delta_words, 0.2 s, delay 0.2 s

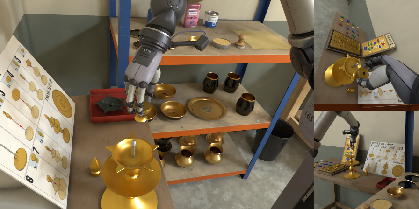R 2 305 404, 0 100 0, -46 0 -89, 29, tips 13 19 104, 21 60 105, 5 61 105, -8 36 47. Base. Camera 578, 6 60 80, 99 -10 0

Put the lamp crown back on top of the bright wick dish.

R left 10 down 11 near 50 tipaway 0 close 15t502520494i498489497m500490497r500500500 B500500500
